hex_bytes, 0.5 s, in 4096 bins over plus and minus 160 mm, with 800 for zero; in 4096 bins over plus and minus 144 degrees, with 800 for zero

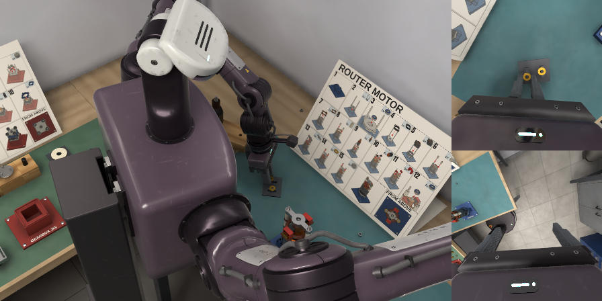R 387 810 320, 0 100 0, 39 0 -92, 110. L 116 1247 992, 20 98 -7, -33 0 -94, 15. Base. Camera 1269, 0 75 66, 100 0 0

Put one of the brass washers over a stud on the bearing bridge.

8008008008008008000009459985C07F07FF852FFF800800800
